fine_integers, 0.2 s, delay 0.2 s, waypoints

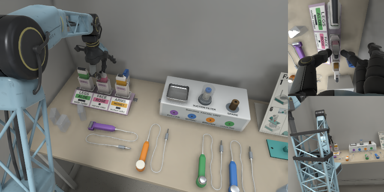R 676 312 168, 5 2 -100, 97 22 5, 26, tips 0 -25 175, 30 103 172, 0 24 178, -30 105 172. Camera 163 -264 831, 56 34 -75, 52 -86 -1
67572,31205,16803,19475,24313,731,2556,0,-2466,17495,3034,10329,17243,0,2420,17781,-3034,10524,17163

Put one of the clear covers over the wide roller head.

66194,31200,21746,19474,24310,737,4060,0,-3487,17532,3034,12407,15725,0,3220,17784,-3034,12449,15689
